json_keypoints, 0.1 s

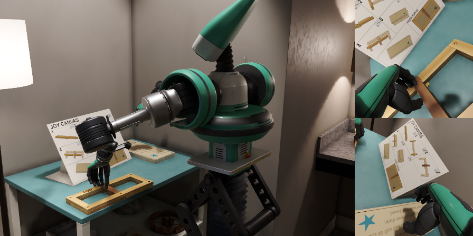R 675 -229 191, 1 0 -100, 59 81 0, 60, tips 15 9 124, 21 84 125, 4 84 125, -13 85 122, -27 87 109. L 466 209 40, -9 1 -100, -98 20 10, 34, tips 15 -21 125, 20 -69 125, 4 -71 125, -13 -73 122, -28 -75 109. Base. Camera -706 1076 676, 64 -73 -23, -75 -66 1
{"right": {"points": [673.5, -228.6, 311.2, 651.0, -261.1, 191.0, 698.1, -196.7, 191.3], "thumb": [15.0, 9.1, 124.5], "index": [21.3, 83.9, 124.9], "middle": [4.1, 83.9, 125.2], "ring": [-12.8, 84.9, 121.9], "little": [-27.4, 87.2, 109.4]}, "left": {"points": [477.4, 207.3, 159.1, 439.6, 213.9, 42.2, 492.5, 203.4, 37.1], "thumb": [14.8, -20.7, 124.8], "index": [20.3, -68.8, 124.5], "middle": [4.1, -70.9, 124.6], "ring": [-12.9, -73.0, 121.9], "little": [-27.8, -74.9, 109.4]}, "base": [0.0, 0.0, 0.000]}

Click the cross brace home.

{"right": {"points": [675.6, -227.9, 309.8, 652.7, -260.6, 189.7, 700.0, -195.9, 189.9], "thumb": [15.4, 9.0, 124.4], "middle": [4.2, 84.7, 125.1], "ring": [-12.8, 84.4, 122.0], "little": [-26.8, 86.6, 109.2]}, "left": {"points": [476.3, 207.6, 144.5, 434.3, 215.4, 28.8, 490.4, 204.1, 22.0], "thumb": [14.7, -20.8, 124.8], "index": [21.4, -74.3, 125.4], "middle": [4.1, -72.8, 125.2], "ring": [-12.8, -72.7, 121.9], "little": [-27.7, -74.7, 109.4]}}
